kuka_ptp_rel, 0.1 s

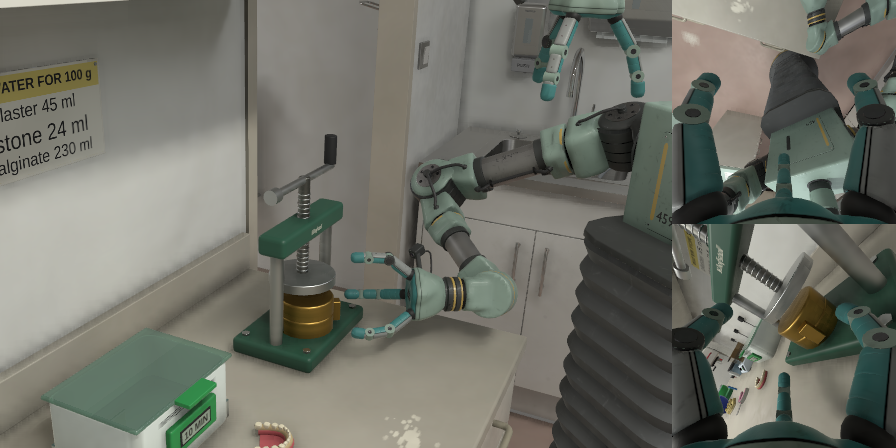R joints 61 44 -111 123 11 -133 -25, 531 -253 96, 97 -25 0, -2 -7 -100, 124, tips 0 -70 147, 61 35 147, -61 35 146. L joints 140 5 -84 84 -87 129 -48, 310 -50 485, 0 0 -100, 0 -100 0, 142, tips 0 82 147, 71 -41 147, -71 -41 147. Torso joints 443. Camera 950 768 643, -32 -88 -36, -94 33 4

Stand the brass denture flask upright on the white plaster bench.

R: PTP_REL {A1 0.64, A2 0.33, A3 -0.68, A4 -0.65, A5 -0.37, A6 1.14, A7 0.25}
R: GRIP(124.5)
